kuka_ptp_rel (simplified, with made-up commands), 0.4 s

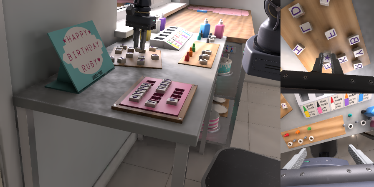R joints -27 13 4 105 -19 73 38, 365 -96 269, 0 0 -100, 0 -100 0, 110. L joints -16 53 -28 83 3 46 80, 550 222 40, 0 0 -100, 100 -9 0, 19. Torso joints 491. Camera 16 1236 322, 42 -82 -39, -88 -48 6

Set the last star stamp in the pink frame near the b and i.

L: PTP_REL {A1 1.21, A2 -5.89, A3 0.43, A4 3.47, A5 -2.90, A6 1.28, A7 -7.49}
L: GRIP(13.0)
